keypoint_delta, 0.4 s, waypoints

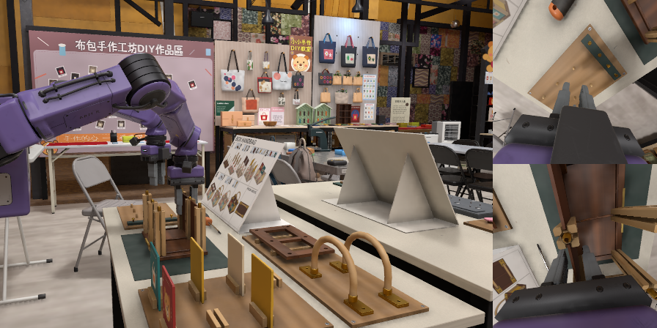R -169 286 1134, 0 100 -2, -93 -1 -37, 30. L -298 245 1352, 1 100 0, -55 0 -83, 22. Base. Camera 363, 0 14 99, 100 0 0

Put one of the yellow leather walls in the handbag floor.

R500447496500500501500500501 L500500500 B500500500
